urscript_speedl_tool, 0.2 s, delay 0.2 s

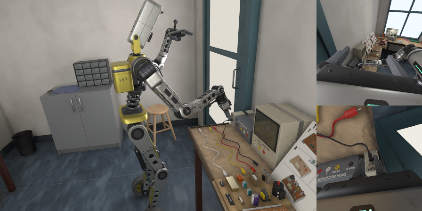R 414 594 1186, 38 93 3, -5 -1 100, 28. L 166 79 1422, 36 12 -92, -93 16 -34, 110. Base. Camera 666, -3 37 93, 100 9 0

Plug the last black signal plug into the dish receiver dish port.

speedl(in_tool([0.027, -0.237, -0.027, 0.26, -0.13, 0.61]), a=5) # right
rq_move(191) # right
speedl(in_tool([0.000, 0.000, 0.000, 0.00, 0.00, 0.00]), a=5) # left
rq_move(0) # left
set_base([0.000, 0.000, 0.00])
